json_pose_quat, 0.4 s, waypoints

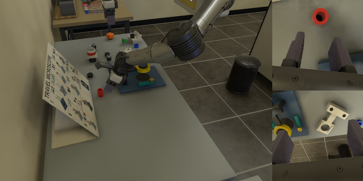R 489 -84 296, 0 0 -100, 0 -100 0, 94. L 563 211 69, 48 -17 -86, -33 -94 0, 44. Base. Camera 645 1016 694, -21 -74 -64, -96 27 -1
{"right": {"position": [0.489, -0.084, 0.296], "rotation": [0.001, 1.000, 0.000, 0.000], "gripper": 0.094}, "left": {"position": [0.563, 0.211, 0.069], "rotation": [0.044, 0.951, -0.163, 0.260], "gripper": 0.044}, "base": [0.000, 0.000, 0.000]}

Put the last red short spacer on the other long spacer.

{"right": {"position": [0.489, -0.083, 0.296]}, "left": {"position": [0.563, 0.211, 0.053], "rotation": [0.045, 0.949, -0.167, 0.264]}}
